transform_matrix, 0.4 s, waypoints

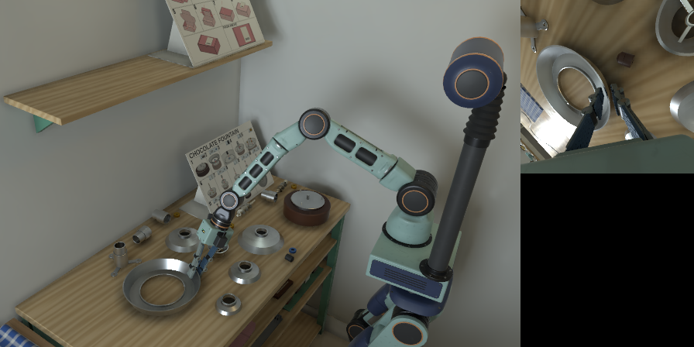R 616 283 814, 23 38 -89, -45 -77 -45, 20. Base. Camera -75 1296 1897, 37 -78 -50, -88 -46 6
matrix: 0.862 -0.450 0.234 0.616 -0.507 -0.773 0.381 0.283 0.009 -0.447 -0.894 0.814; gripper: 0.020
base: 0.000 0.000 0.000

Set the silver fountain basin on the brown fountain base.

matrix: 0.862 -0.450 0.234 0.616 -0.507 -0.773 0.381 0.282 0.009 -0.447 -0.894 0.814; gripper: 0.000
